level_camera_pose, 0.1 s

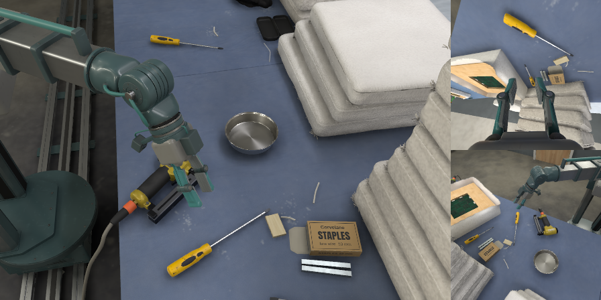R -49 620 433, 37 85 -37, 43 20 88, 36. Camera 834, 0 75 66, 100 0 0
R488655358537585463543520588036

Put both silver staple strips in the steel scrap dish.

R496658356543585469580481558036
